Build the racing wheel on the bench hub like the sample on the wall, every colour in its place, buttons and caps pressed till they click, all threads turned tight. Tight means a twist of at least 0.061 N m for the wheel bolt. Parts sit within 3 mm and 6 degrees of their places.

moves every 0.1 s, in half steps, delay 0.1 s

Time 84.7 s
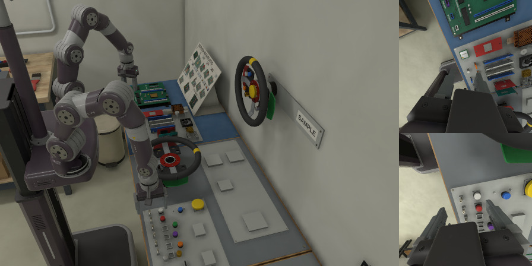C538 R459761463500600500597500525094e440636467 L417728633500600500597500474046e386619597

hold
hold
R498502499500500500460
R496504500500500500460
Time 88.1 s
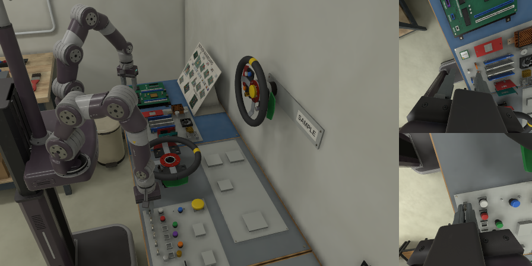C538 R455766465500600500596500527007e442640467 L416728634500600500597500474046e386619597

R498432504
R504408512500490500500
R510392528500472500500
R517392553502448501500
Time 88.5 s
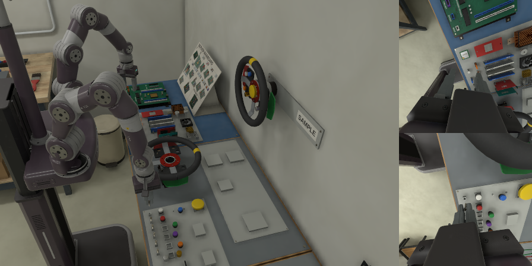C538 R456748468501600499594499535007e430627471 L416728634500600500597500474046e386619597

R527406576501422503500
R535432599501404503500
R541458612502398501500
R543480621502398501500
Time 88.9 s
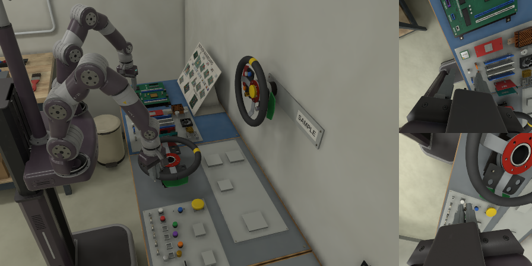C538 R462734483500600499563501578007e423620479 L416728634500600500597500474046e386619597

R545494627503398499500
R542512619503408499500
R534528601503426499500
R524540573503450499500
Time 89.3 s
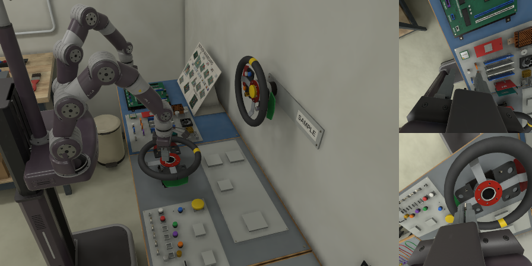C538 R472735510500600499495501600007e430626493 L416728634500600500597500474046e386619597

R514546545503474499500
R506540522
R501526507
R500512500
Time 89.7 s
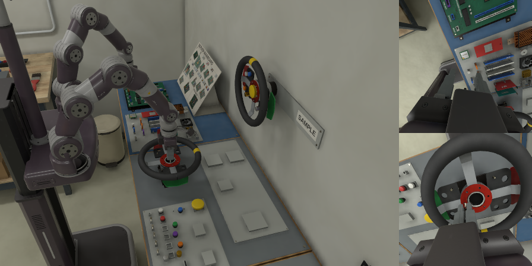C538 R475743516500600499483501599007e435631498 L416728634500600500597500474046e386619596

R499504497
hold
hold
hold
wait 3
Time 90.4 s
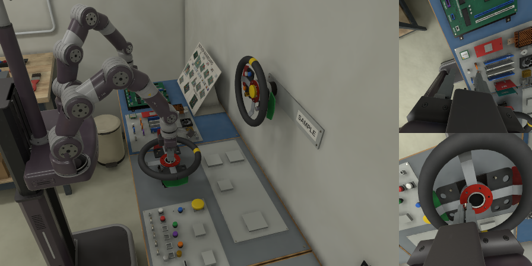C538 R475744516500600500483500599007e436632498 L416728634500600500597500474046e386619597

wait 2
R501500498
R502500496
R502500494
R502500494
hold
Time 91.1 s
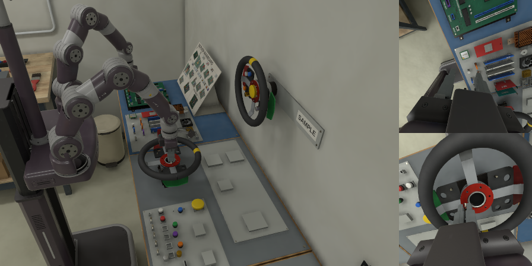C538 R475744516500600500483500599007e436632498 L416728634500600500597500474046e386619597

R500500496
hold
hold
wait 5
R499500497502500501500
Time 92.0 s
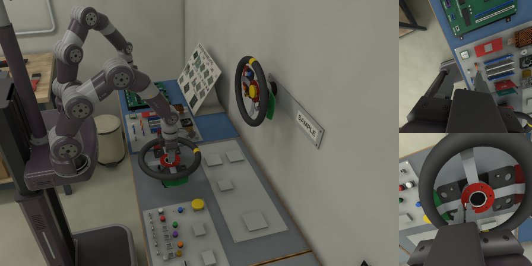C538 R476744515500600500483500599007e436633498 L416728634500600500597500474046e386619597

R499504497
R499508497
R499508497
R498508499
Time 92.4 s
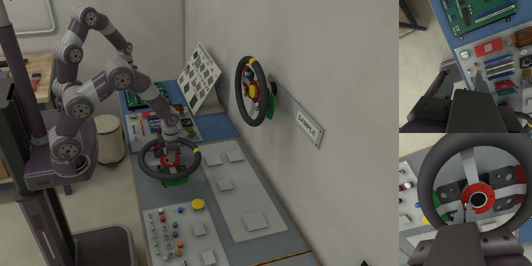C538 R476746515500600500483500599007e437633498 L416728634500600500597500474046e386619597

R498510499
R499498497
hold
hold
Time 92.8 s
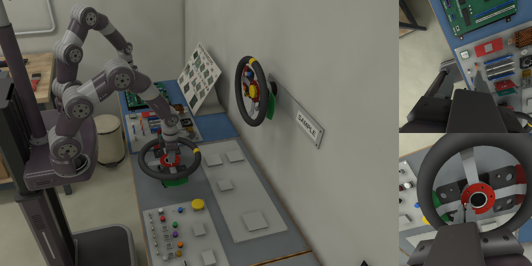C538 R476746515500600500483500599007e437634498 L416728634500600500597500474046e386619597

hold
hold
hold
R498498499
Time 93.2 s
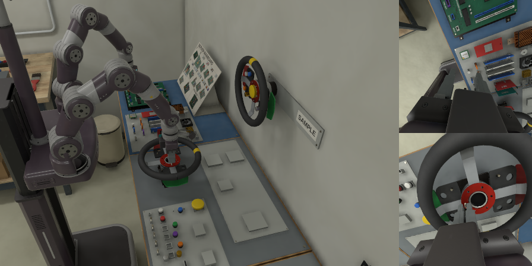C538 R476746515500600500483500599007e437633498 L416728634500600500597500474046e386619596

R498496499
R498494499
R499492497
R499492497
hold
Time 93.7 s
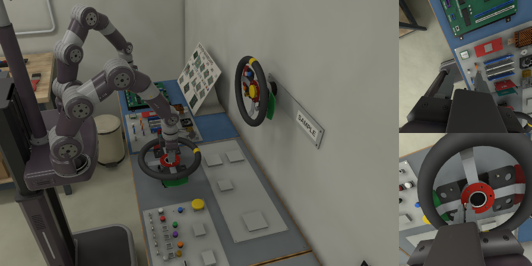C538 R476745515500600500483500599007e436633498 L416728634500600500597500474046e386619597

hold
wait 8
R498500499
R499504497
R499508497
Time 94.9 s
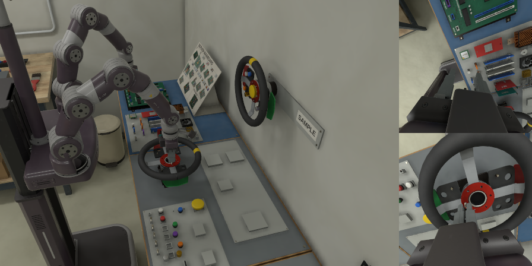C538 R476745515500600500483500599007e437633498 L416728634500600500597500474046e386619597

R499508497
R498508499
R498510499
R499498497
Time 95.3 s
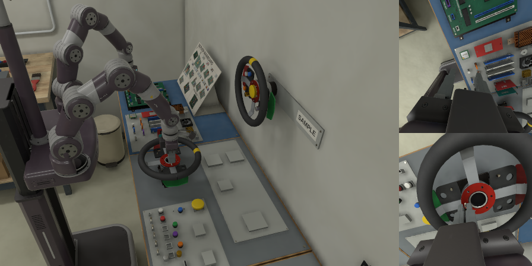C538 R476746515500600500483500599007e437634498 L416728634500600500597500474046e386619597

hold
hold
hold
hold
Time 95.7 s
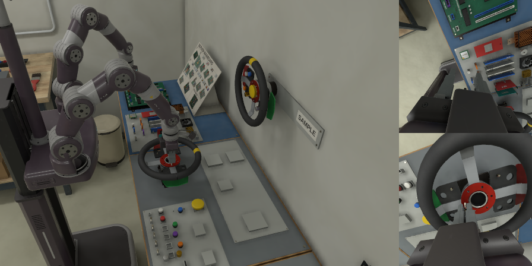C538 R476746515500600500483500599007e437634498 L416728634500600500597500474046e386619597

hold
R498498499
R498496499
R498494499
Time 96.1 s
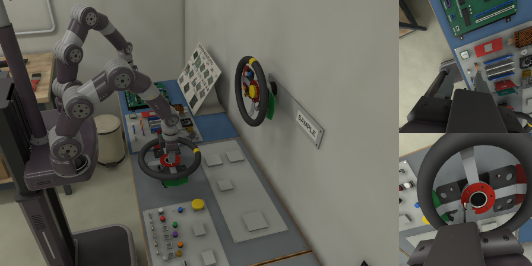C538 R476746515500600500483500599007e437633498 L416728634500600500597500474046e386619597

R498492499
hold
R499496497
R499496497
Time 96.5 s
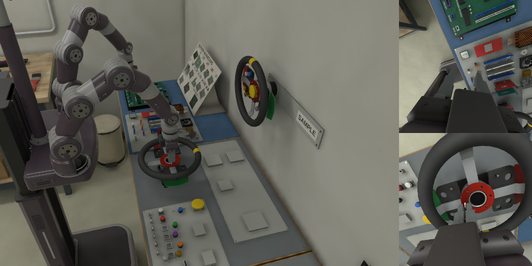C538 R476745515500600500483500599007e437633498 L416728634500600500597500474046e386619597

hold
hold
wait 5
R499500497498500499500
R501500498
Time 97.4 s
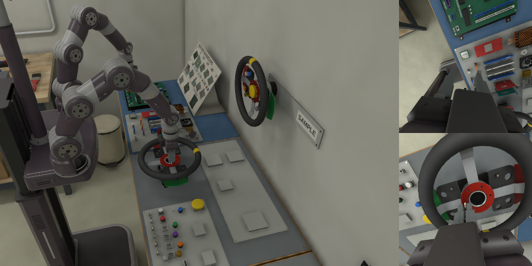C538 R476744515500600500483500599007e436633498 L416728634500600500597500474046e386619597

R500502500
R500506500
R498510499
R499510497
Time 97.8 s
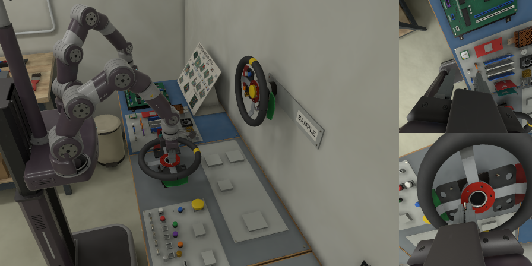C538 R476746515500600499483501599007e437634498 L416728634500600500597500474046e386619597

R499508497
R499508497
R498510499
R498510499
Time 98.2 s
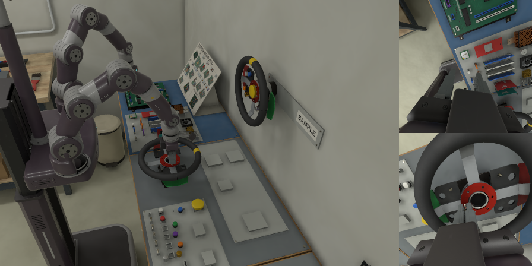C538 R476748515500600500483500599007e438635499 L416728634500600500597500474046e386619597

R497510497
R497510497
R497508497
R497506497
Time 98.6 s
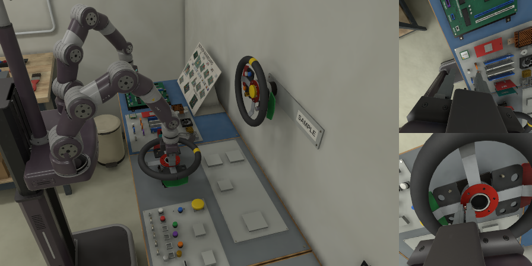C538 R476750515500600500483500599007e439637499 L416728634500600500597500474046e386619597

R495506496
hold
R499502497
hold
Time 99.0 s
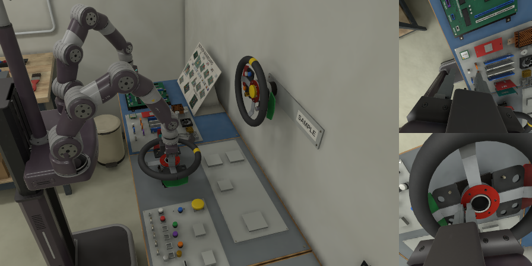C538 R476751515500600500483500599007e440637499 L416728634500600500597500474046e386619597

R499498497
hold
hold
hold
hold
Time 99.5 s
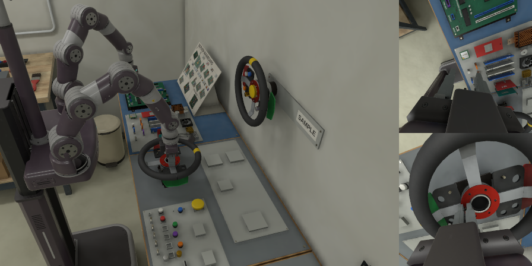C538 R476751515500600500483500599007e439637499 L416728634500600500597500474046e386619597

hold
R499500497500550500500
R499500497500600500500
R499500497500622500500
R499500497500622500500
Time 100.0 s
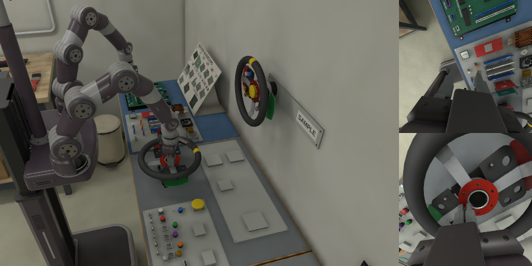C538 R476751515500600500539500592007e439637499 L416728634500600500597500474046e386619597

R499500497502622501500
R499500497502624501500
R499500497500624500500
R499500497500622500500
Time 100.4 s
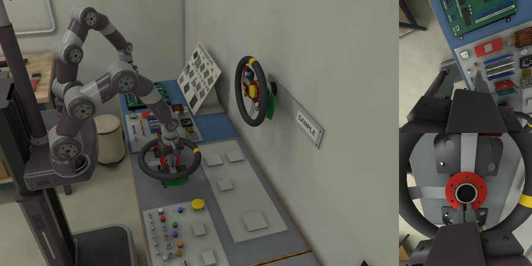C538 R476751515500600500596500527007e439637499 L416728634500600500597500474046e386619597

R501500498502622501500
R501500498502624501500
R501500498500624500500
R501500498500624500500
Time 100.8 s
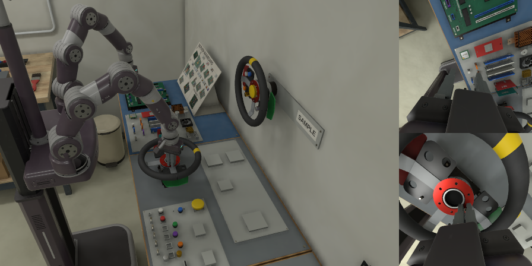C538 R476751515500600499582500443007e439637499 L416728634500600500597500474046e386619597

R501500498502624501500
R501500498502624501500
R501500498500624500500
R501500498500624500500
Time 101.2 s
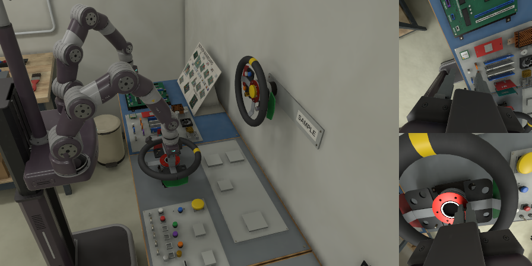C538 R476751515500600499506499400007e439637499 L416728634500600500597500474046e386619597

R501500498501624498500
R501500498501624498500
R501500498503622499500
R501500498503622499500
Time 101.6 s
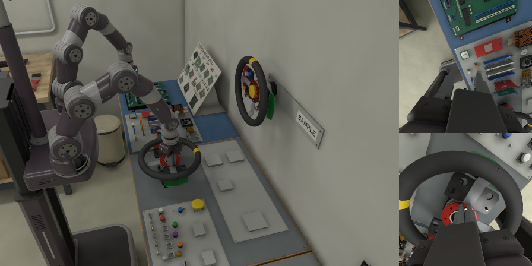C538 R476751515500600500426500433007e439637499 L416728634500600500597500474046e386619597

R501500498502624501500
R501500498500624500500
R499500497500624500500
R499500497500624500500
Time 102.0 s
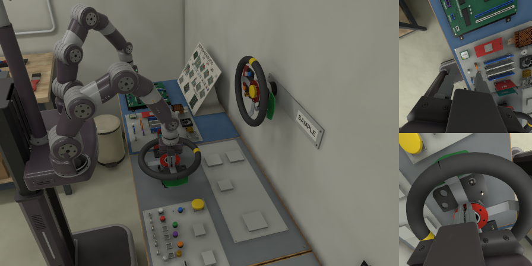C538 R476751515500600500401500515007e439637499 L416728634500600500597500474046e386619597

R499500497500624500500
R499500497500614500500
R499500497501574498500
hold
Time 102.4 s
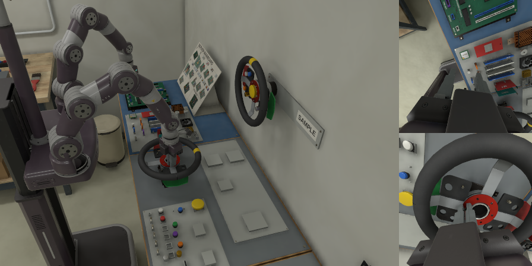C538 R476751515500600500439500579007e439637499 L416728634500600500597500474046e386619597

R499500497500504500500
hold
hold
R499500497500450500510
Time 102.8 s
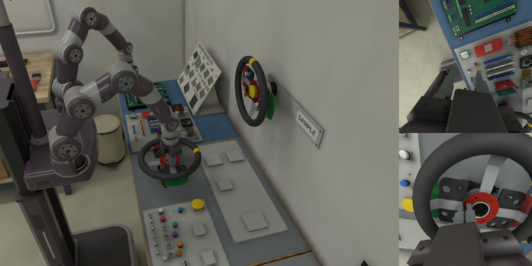C538 R476751515500600500440500580007e439637499 L416728634500600500597500474046e386619597

R499500497500400500508
R499500497500378500500
R499498497500376500500
R499498497501376498500
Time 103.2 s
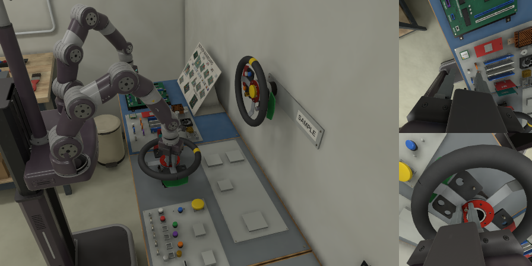C538 R476751515500600500403500525015e439637499 L416728634500600500597500474046e386619597

R499498497501376498500
R499498497498376499500
R498498499498376499500
R498500499500376500500
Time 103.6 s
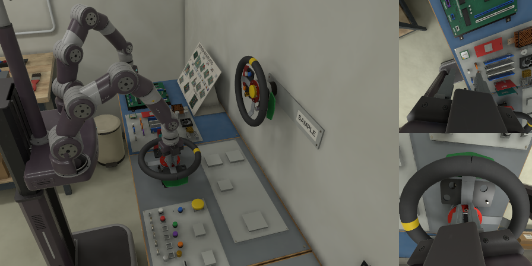C538 R476751515500600499427500431015e439637499 L416728634500600500597500474046e386619597

R498500499500376500500
R499500497500376500500
R497498497500376500500
R497498497500378500500
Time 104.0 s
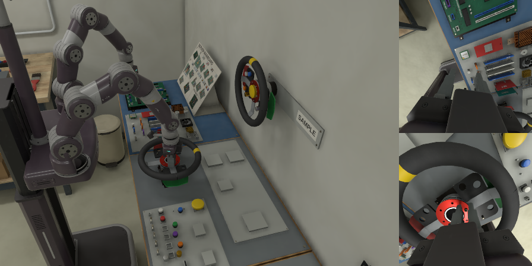C538 R476751515500600500497500400015e439637499 L416728634500600500597500474046e386619597

R499498497499376497500
R498500499499376497500
R498500499498376499500
R499498497500376500500
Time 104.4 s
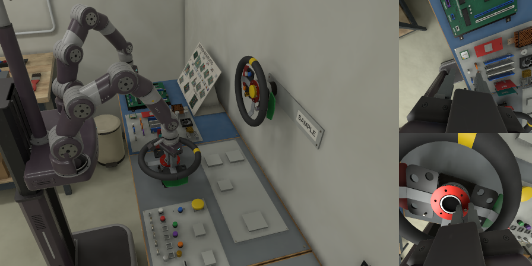C538 R476751515501600500583499444015e439637499 L416728634500600500597500474046e386619597

R499498497500376500500
R499500497498376499500
R498500499498376499500
R496498498500376500500
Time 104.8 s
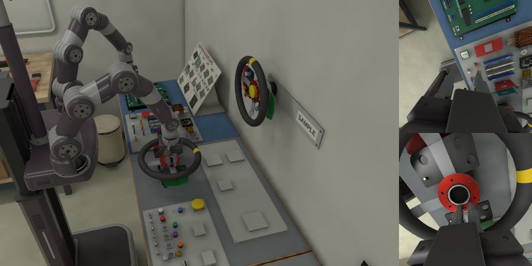C538 R476751515500600499595500530015e439638499 L416728634500600500597500474046e386619597

R497498497500376500500
R499498497501376498500
R501500498501376498500
R499500497501376498500
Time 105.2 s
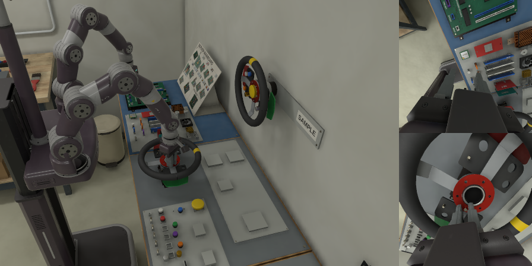C538 R476751515500600500536500593015e439638499 L416728634500600500597500474046e386619597

R499498497498386499500
R497498497498426499500
hold
hold
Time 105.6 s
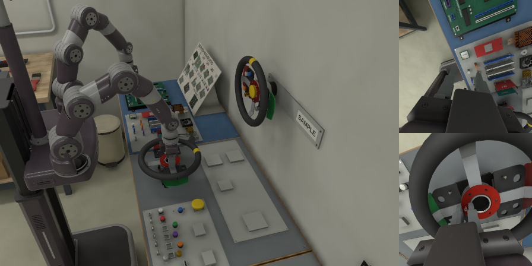C538 R476751515500600499482501598015e439637499 L416728634500600500597500474046e386619597

R498500499502500501500
hold
hold
R499498497500550500485
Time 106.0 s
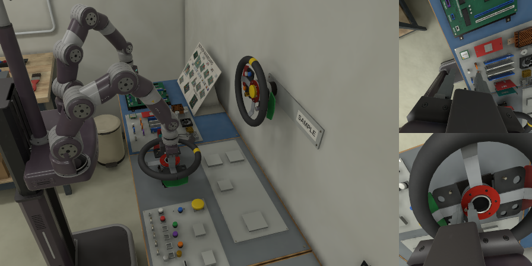C538 R476751515500600500481500598015e439638499 L416728634500600500597500474046e386619597

R499498497500600500500
R501498498500622500500
R501498498500624500500
R501498498500624500500
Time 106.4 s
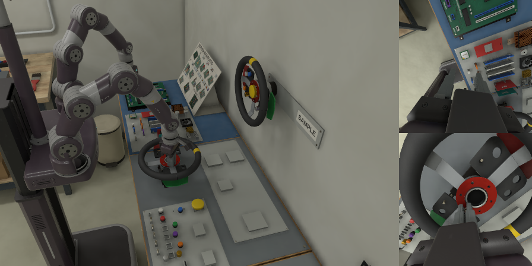C538 R476751515500600500547500588007e439638499 L416728634500600500597500474046e386619597

R501498498500624500500
R499498497500624500500
R499498497500624500500
R499498497502624501500
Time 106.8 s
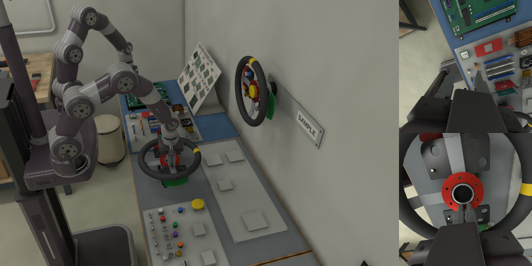C538 R476751515500600499598500518007e439638499 L416728634500600500597500474046e386619597

R501498498502624501500
R501498498500624500500
R501498498500624500500
R501498498500624500500
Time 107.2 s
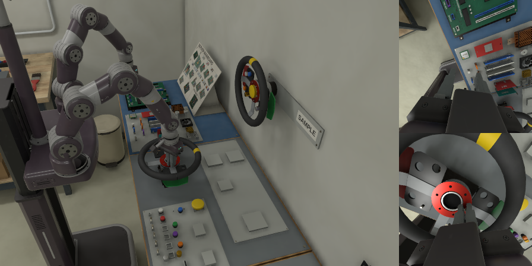C538 R476751515500600499568500426007e439638499 L416728634500600500597500474046e386619597

R501498498502624501500
R501498498503624499500
R501498498501624498500
R501498498500622500500
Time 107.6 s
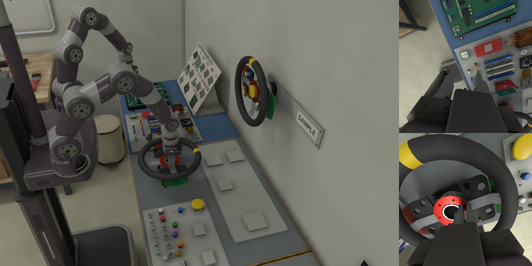C538 R476751515500600500495500400007e439638499 L416728634500600500597500474046e386619597

R501498498500624500500
R501498498501624498500
R501498498501624498500
R501498498503624499500
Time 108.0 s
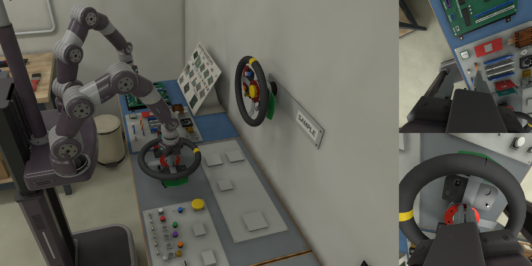C538 R476751515500600499413500450007e439638499 L416728634500600500597500474046e386619597

R501498498502624501500
R499498497502624501500
R499498497500624500500
R499498497500624500500
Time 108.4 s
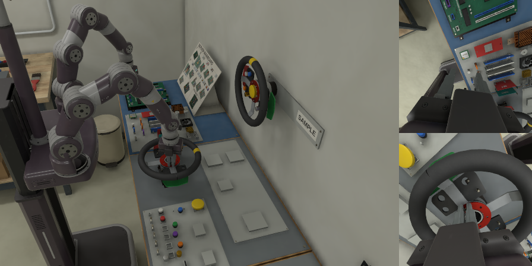C538 R476751515500600500407500537007e439638499 L416728634500600500597500474046e386619597

R499498497500616500500
R499498497500574500500
R499498497500528500500
hold
